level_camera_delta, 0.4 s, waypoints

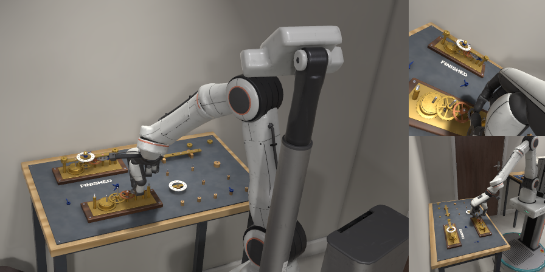R -133 1013 1428, 0 100 0, -27 0 96, 0, tips 24 52 155, 26 78 157, 9 63 89, -14 60 80, -31 60 72. Base. Camera 1067, 4 49 87, 100 -8 0

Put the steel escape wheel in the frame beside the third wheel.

R500502500500500500500t501508497i501494497m500500501r500500500l501500500 B500500500
